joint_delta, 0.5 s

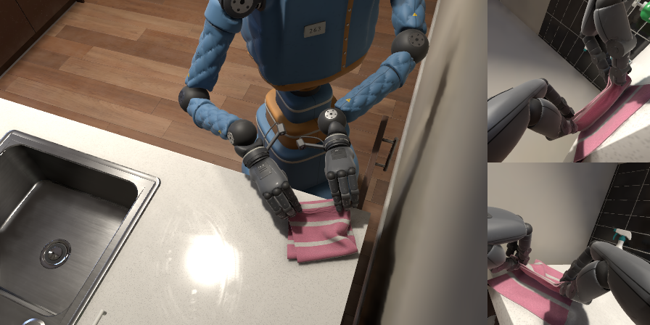R joints 12 35 0 115 24 -42 33, 591 -334 957, 61 26 -75, 79 -19 58, 0, tips 15 35 124, 24 48 124, 6 48 125, -13 48 120. L joints 71 -17 -94 57 -26 -58 90, 627 -231 955, 77 -16 -62, -55 33 -76, 0, tips 15 -36 125, 24 -50 125, 6 -51 125, -13 -48 121. Torso joints 343. Camera 990 -549 1817, -55 15 -82, 38 92 -8

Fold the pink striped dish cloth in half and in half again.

R486494501503493508499500t502516495i499494497m500496498r500499500 L476515518534478486479500t503485495i499509497m500503498r500500500
